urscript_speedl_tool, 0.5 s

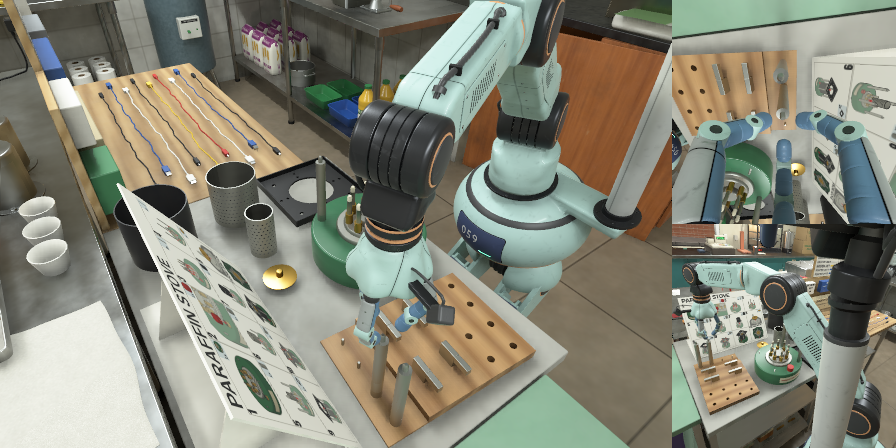R 60 447 342, 0 100 1, -100 0 4, 30, tips 0 -23 146, 20 11 146, -19 11 146. Base. Camera 627, 0 64 77, 100 0 0

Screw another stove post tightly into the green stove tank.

speedl(in_tool([0.001, -0.002, 0.015, 0.00, 0.01, 0.00]), a=5)
rq_move(202)
set_thumb([0.000, 0.000, 0.000])
set_index([0.000, 0.000, 0.000])
set_middle([0.000, 0.000, 0.000])
set_base([0.000, 0.000, 0.000])
